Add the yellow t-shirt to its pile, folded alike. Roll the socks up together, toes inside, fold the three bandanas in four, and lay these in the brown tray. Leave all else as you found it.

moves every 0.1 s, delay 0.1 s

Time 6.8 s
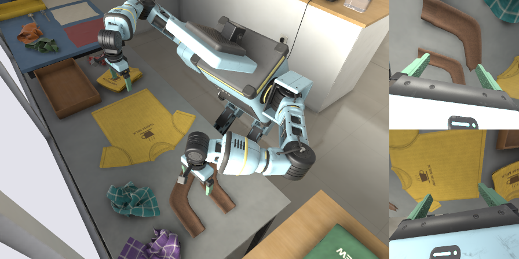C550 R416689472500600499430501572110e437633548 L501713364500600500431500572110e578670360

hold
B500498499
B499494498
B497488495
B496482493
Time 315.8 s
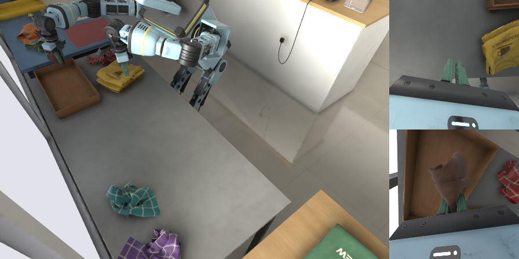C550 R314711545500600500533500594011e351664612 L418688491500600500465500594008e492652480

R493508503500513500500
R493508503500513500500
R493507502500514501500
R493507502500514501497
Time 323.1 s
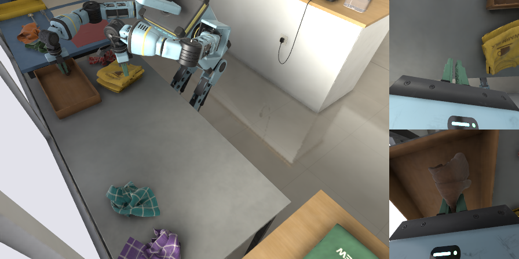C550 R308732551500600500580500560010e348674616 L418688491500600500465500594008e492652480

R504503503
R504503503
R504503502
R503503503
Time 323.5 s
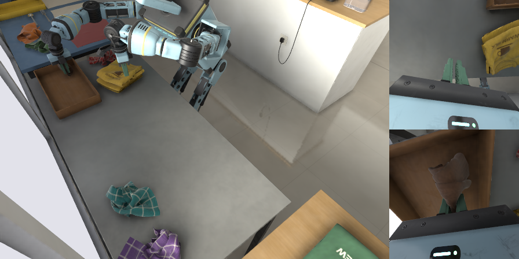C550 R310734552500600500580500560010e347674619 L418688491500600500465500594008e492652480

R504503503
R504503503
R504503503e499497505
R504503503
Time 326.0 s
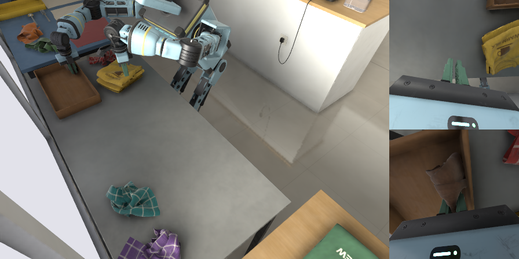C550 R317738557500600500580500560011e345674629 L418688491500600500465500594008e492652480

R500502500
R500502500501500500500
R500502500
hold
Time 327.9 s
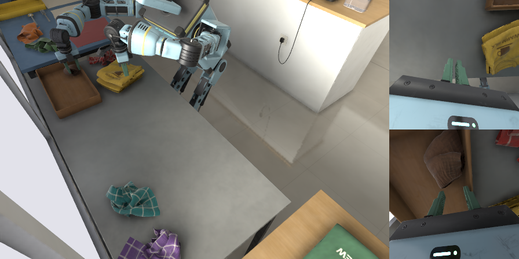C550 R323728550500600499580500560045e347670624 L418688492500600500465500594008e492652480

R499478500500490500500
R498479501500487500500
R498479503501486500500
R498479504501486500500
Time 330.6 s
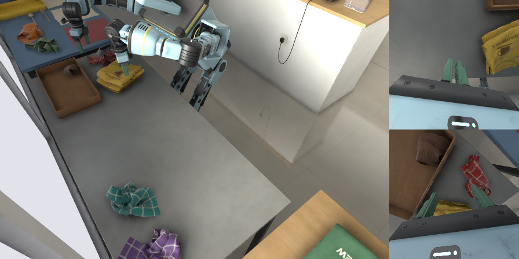C550 R340705574499600500509501600080e346662648 L418688492500600500465500594008e492652480

R522502520501485499500
R522502519500485499500
R521503518500485499500
R520504517501486500500
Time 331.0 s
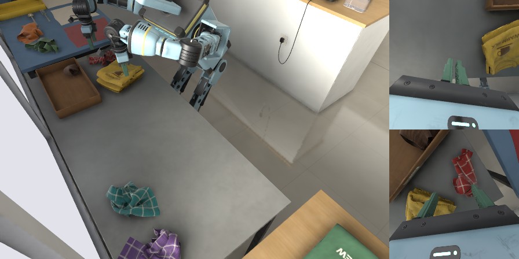C550 R350706582500600500486500599080e347664657 L418688491500600500465500594008e492652480

R517504514501488500500e503500513
R514504511500490499500
R509503507500494499500
R505502504500496500500
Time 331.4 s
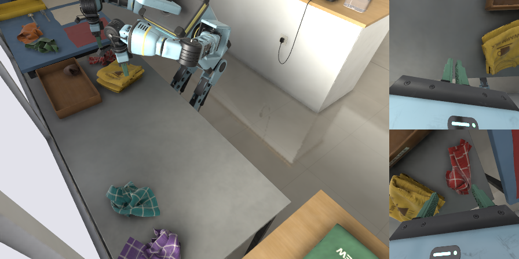C550 R357708588500600500469500595080e348665663 L418688492500600500465500594008e492652480

hold
R501500500
hold
hold
R501500502500501500497
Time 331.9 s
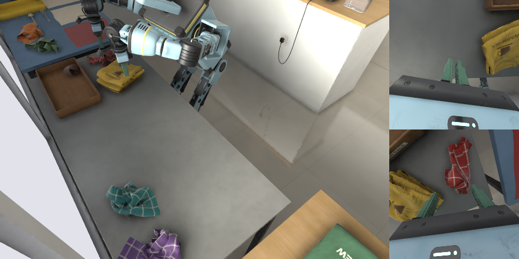C550 R358708589500600500467500594080e348665664 L418689491500600500465500594008e492652480

R504501503500503500500
R508503505500506500500
R511505508500509500497
R513507511500511500500
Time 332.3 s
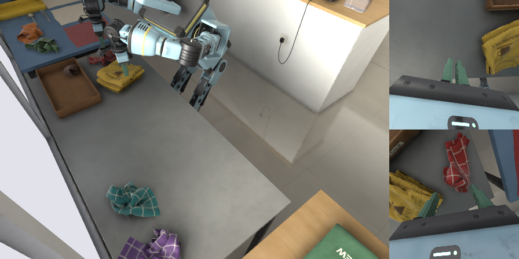C550 R360709590500600500473500596074e349666665 L418688491500600500465500594008e492652480

R515509512500513500497
R516511512500515500500
R515513511500515500497
R514514510500515500500
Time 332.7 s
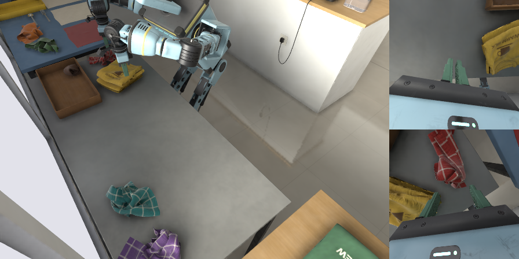C550 R367713595500600500493500600068e350668669 L418688491500600500465500594008e492652480

R512515510500515500497
R510516509500515499500
R508517507500515499497
R507518506500515500500
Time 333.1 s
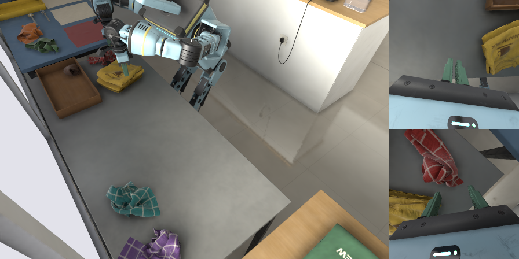C550 R372720600500600501516499599062e351670673 L418688491500600500465500594008e492652480

R506520505500514500497
R504519504499512500500
R503516503499510500497e502503505
R502510502500507500500
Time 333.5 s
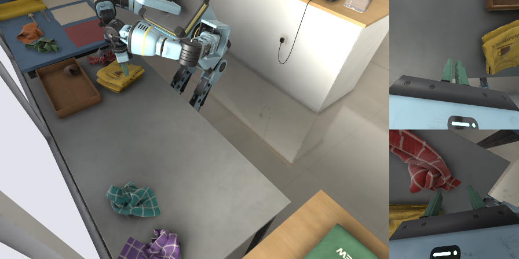C550 R374728602500600500535500594056e351674675 L418688491500600500465500594008e492652480

R501506501500504500497
hold
R500501500500500500497
hold
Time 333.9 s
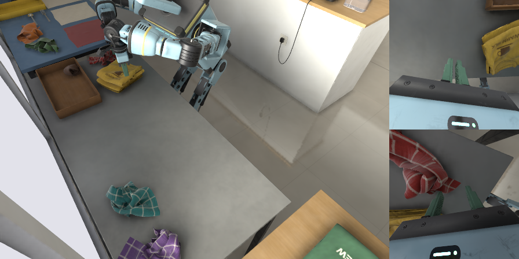C550 R374730602500600500540500591050e351674675 L418688491500600500465500594008e492652480

R500500500500500500497
hold
R500500500500500500497
hold
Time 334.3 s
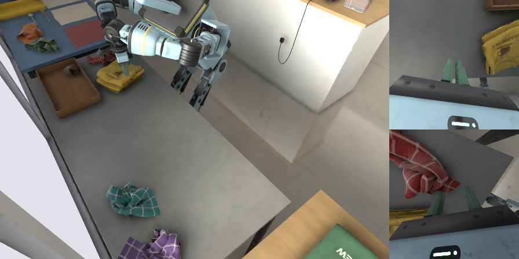C550 R374730602500600500540500592044e351674675 L418688491500600500465500594008e492652480

R500500500500500500497
hold
R500500500500500500497
hold
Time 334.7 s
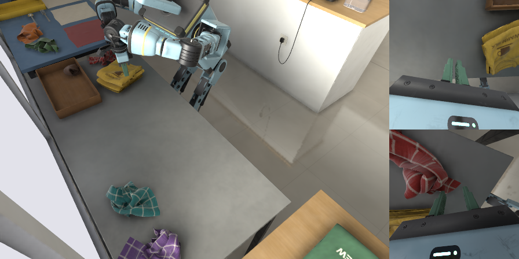C550 R374730602500600500540500592038e351674675 L418688491500600500465500594008e492652480

R500500500500500500497
hold
R500500500500500500497
hold
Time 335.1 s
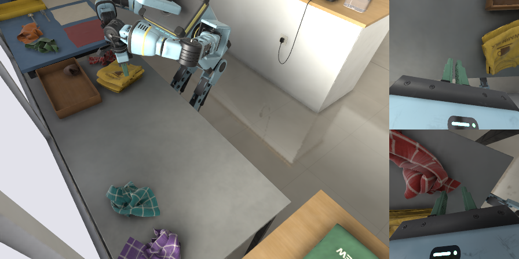C550 R374730602500600500540500592032e351674675 L418688491500600500465500594008e492652480

R500500500500500500494
hold
R500501500
R500504500
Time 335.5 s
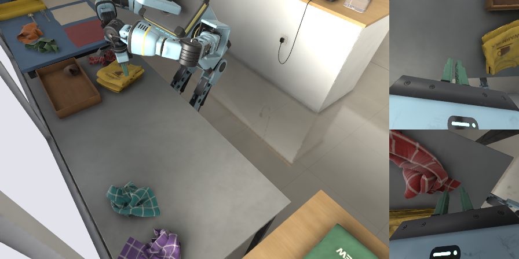C550 R374730602500600500540500592026e351674675 L418688491500600500465500594008e492652480

R500507499
R500509499
R500511499
R500512499
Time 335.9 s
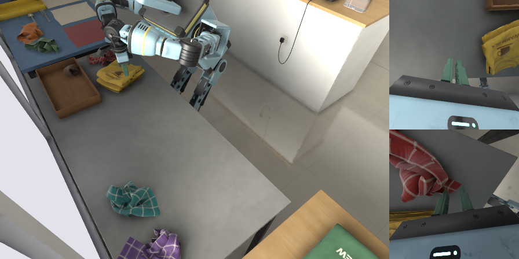C550 R374734602500600500540499591026e351675675 L418688491500600500465500594008e492652480

R500513500
R499512500
R500510499
R500507499
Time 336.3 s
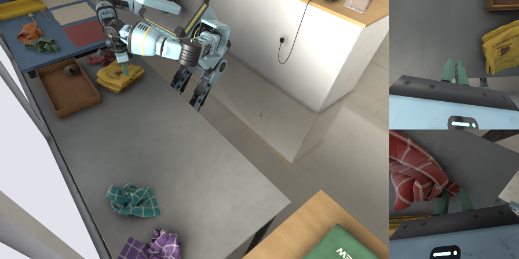C550 R374739602500600500540499591026e351677675 L418688491500600500465500594008e492652480

R500504500
hold
R500501500
hold
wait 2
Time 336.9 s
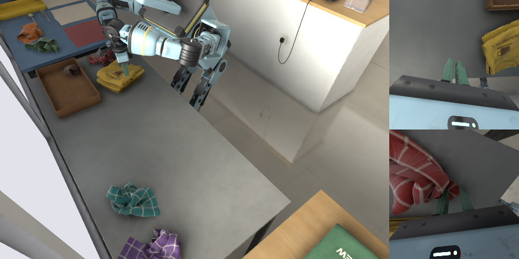C550 R374741602500600500540500591026e351677674 L418688491500600500465500594008e492652480

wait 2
R500501500
R500502500
R500502500500499500500
hold
R500502500500500500496
hold
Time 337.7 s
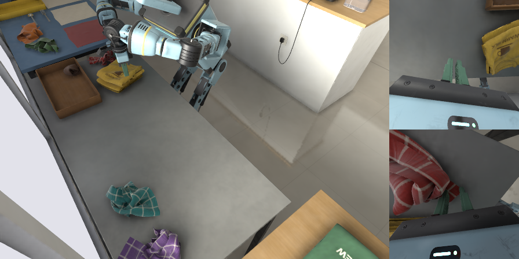C550 R374741602500600500540500592026e351677674 L418688491500600500465500594008e492652480

R500502500500500500494
R500501501500500500495
hold
R500502500
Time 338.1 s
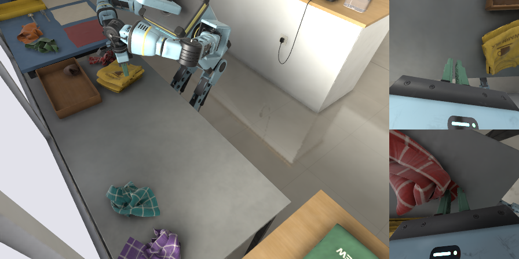C550 R374741601499600500540501592017e351678674 L418688491500600500465500594008e492652480

R500502500500500500496
hold
R501502501501500499496
hold
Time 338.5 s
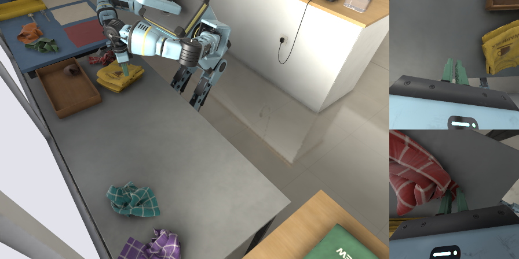C550 R374741601499600499540501592013e351678674 L418688491500600500465500594008e492652480

R500502500500500500497
hold
R500502501500500500497
hold
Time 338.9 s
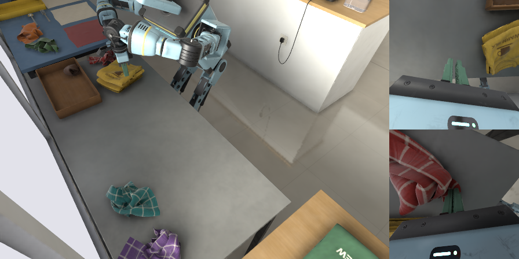C550 R374741601499600500540501592001e351678674 L418688491500600500465500594008e492652480

hold
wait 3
R500500500500500500510
R500500500501500499500
R500498500
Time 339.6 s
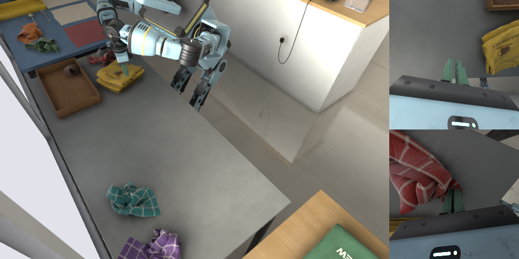C550 R374741602499600499540501592009e351678675 L418688491500600500465500594008e492652480

R501495500501500500524
R500491501
R500489501
R501489502
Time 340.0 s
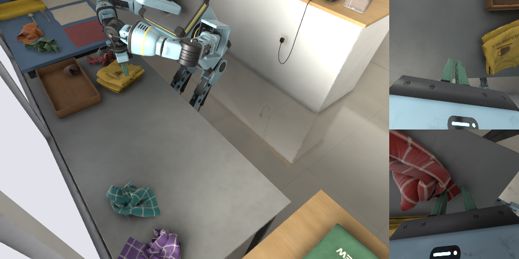C550 R374738602500600501540499592034e351677674 L418688491500600500465500594008e492652480

R501490503
R502492504
R502494504
R501496503
